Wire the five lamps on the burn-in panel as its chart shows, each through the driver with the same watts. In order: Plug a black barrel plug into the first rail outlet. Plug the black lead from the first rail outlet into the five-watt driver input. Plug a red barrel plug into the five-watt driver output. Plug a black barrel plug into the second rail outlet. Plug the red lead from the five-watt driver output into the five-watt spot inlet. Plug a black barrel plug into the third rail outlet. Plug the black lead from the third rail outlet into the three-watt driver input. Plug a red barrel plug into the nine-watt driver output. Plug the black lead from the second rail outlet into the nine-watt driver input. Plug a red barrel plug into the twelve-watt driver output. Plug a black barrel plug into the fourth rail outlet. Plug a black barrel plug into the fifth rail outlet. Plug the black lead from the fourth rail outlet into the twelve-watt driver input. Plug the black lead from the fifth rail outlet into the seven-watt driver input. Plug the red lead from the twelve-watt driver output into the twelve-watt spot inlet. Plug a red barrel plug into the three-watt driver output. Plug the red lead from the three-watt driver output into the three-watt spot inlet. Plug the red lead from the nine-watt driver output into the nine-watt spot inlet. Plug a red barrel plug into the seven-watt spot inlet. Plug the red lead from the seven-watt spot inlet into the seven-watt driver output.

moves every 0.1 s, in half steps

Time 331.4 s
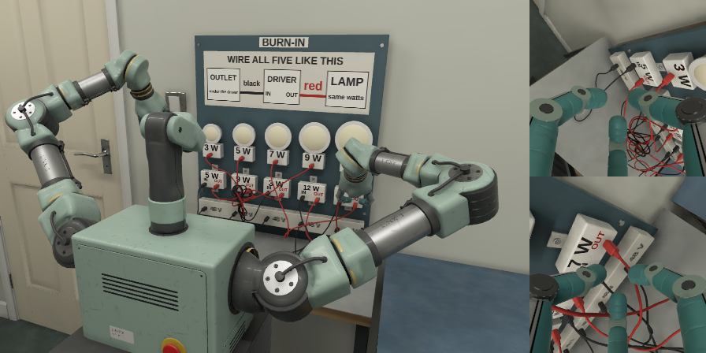C516 R566585511523568569479573435024t500479647i517510647m483510647e589548409 L419549548519583552528445578023t500520646i517490646m484491646e355532483

R498434384467502508500
R513444389469502509500
R523454400475500507500
R529468417481500507500
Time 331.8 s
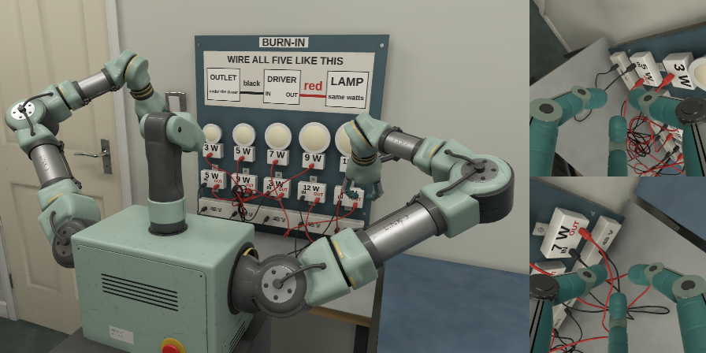C516 R566577495521579558475562425023t500480646i517510647m483510647e588544399 L419549548519583552528445579023t500520646i517490646m484491646e355532483

R529476434486500503500
R521486458
R511492477
hold
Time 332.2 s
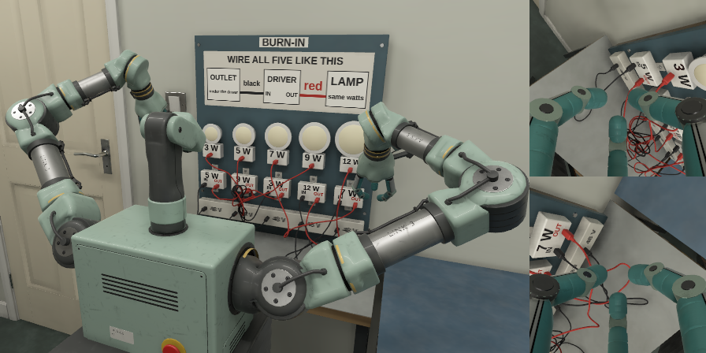C516 R571574485519583552475556421023t500480646i517510647m483510647e589544393 L419549548519583552528445578023t500520646i517490646m484491646e355532483

hold
hold
hold
hold
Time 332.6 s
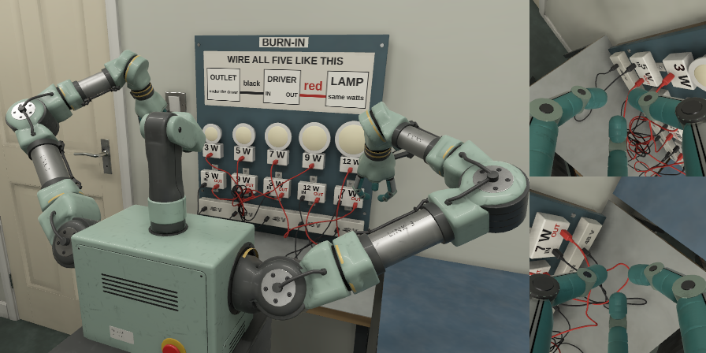C516 R571574484519583552474555421023t500480646i517510647m483510647e589544393 L419549548519583552528445579023t500520646i517490646m484491646e355532483

hold
hold
hold
hold
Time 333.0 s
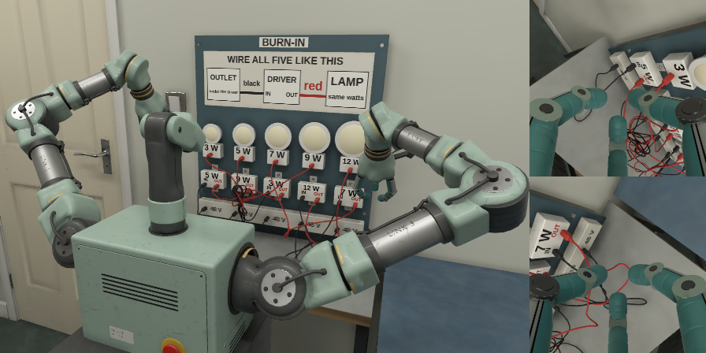C516 R571574484519583552474555421023t500480646i517510647m483510647e589544393 L419549548519583552528445578023t500520646i517490646m484491646e355532483

hold
hold
hold
hold
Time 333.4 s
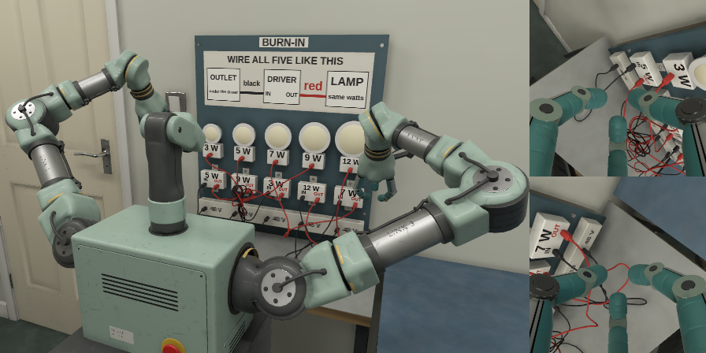C516 R571574484519583552474555421023t500480646i517510647m483510647e589544393 L419549548519583552528445578023t500520646i517490646m484491646e355532483

done
